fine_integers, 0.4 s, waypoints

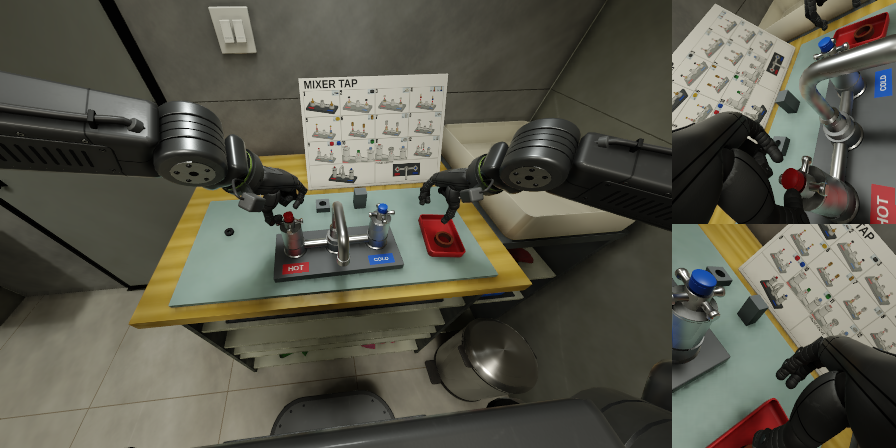R 450 -252 113, 0 0 -100, 96 29 0, 49, tips 12 8 105, 20 70 106, 6 70 105, -8 34 56, -18 33 50. L 437 52 141, 0 1 -100, -72 69 1, 17, tips 14 -19 91, 14 -60 92, 5 -37 62, -8 -34 56, -18 -33 50. Base. Head -6 48. Camera 131 -9 445, 67 -7 -74, -10 -99 0
44993,-25184,11266,-18699,-25235,7,4910,1240,823,10480,1994,7025,10581,559,6962,10515,-843,3350,5551,-1808,3259,5010,43679,5216,14053,12323,-28895,-128,1714,1384,-1858,9094,1404,-6014,9177,512,-3650,6228,-831,-3362,5563,-1781,-3282,5024,0,0,0,-1002,8358

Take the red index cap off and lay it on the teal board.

45008,-25171,11257,-18704,-25243,34,4905,1274,764,10480,1988,7007,10580,555,6979,10518,-847,3358,5479,-1776,3307,4978,43675,5336,12559,12307,-28982,-86,1702,1394,-1905,9013,1404,-6029,9182,512,-3654,6219,-868,-3365,5571,-1725,-3287,4973,0,-3,0,-1011,8354
